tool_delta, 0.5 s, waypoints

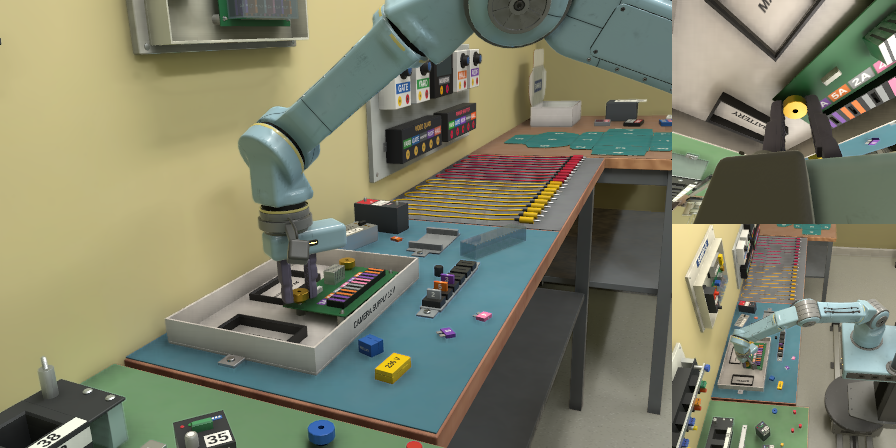R -77 308 774, 0 100 0, 90 0 43, 22. Base. Camera 342, -2 27 96, 100 6 0

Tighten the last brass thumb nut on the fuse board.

R509506501500500625496 B500500500
